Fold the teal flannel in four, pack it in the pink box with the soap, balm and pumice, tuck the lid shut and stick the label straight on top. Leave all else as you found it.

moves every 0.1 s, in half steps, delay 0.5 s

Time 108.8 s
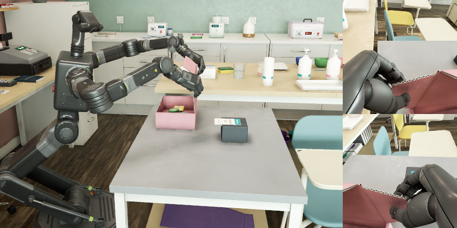C520 R525618652516574565597500476008t515535624i521559626m504557625r487556622l473559609e431606583 L534618744502574433400500496009t515466624i521445625m504440625r488443622l472441609e439596811

Rt502518493 Lt500498499m500499500l500502500
Rt502519492i500493497m501495497r500498499 Lt501486495i499507497m500501498r500502499l500503500
Rt502521491i500491496m500493496 Lt502475490i499513494m501504497r500504498
Rt503523490i499489495m500492496 Lt504470486i498517491m501507496
R493496503500508500500t503525488i499488494m500491495r501496499 L492498501499492498500t504472487
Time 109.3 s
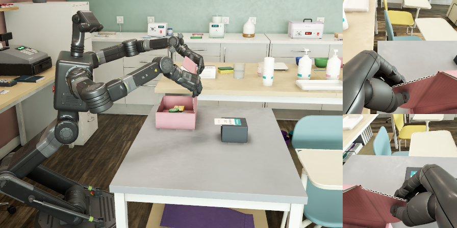C520 R525618652516574565597500476000t515538624i521552625m504553626r488554621l472551610e431606583 L534618744502574433400500496002t515465624i521449626m504447625r487444622l472447609e439596811

R485496506501522502500t503527487i499487494 L483496500499478498500m500507497r501503499
R477496507500534500500 L476498499500466500500i497518492r501504499
R473496508500540500500 L471498498500462500500
R474498510500540500500 L473498496500462500500e478444504
R477498513500538500500r500495498 L474500495498462501500e484446493
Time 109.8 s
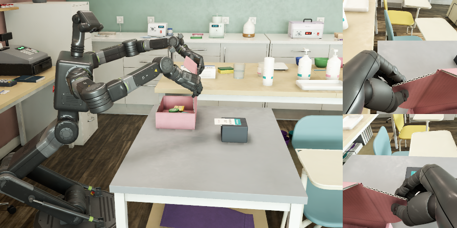C520 R525618653517574565597500475000t515540624i521552624m503553625r487554621l473551610e431606583 L534618744504574433400500495000t515460623i522449625m505447624r487446621l472450609e439596812

R479498517500538500500 L476500493499460503500
R480498519501540502500 L475500491499460503500
R478498521501540502500e541480522 L475500486501460502500i499518491r501506497
R479498523500540500500e546478529 L474502484500460500500
R478498526500538500500e550476534 L475502480500460500500
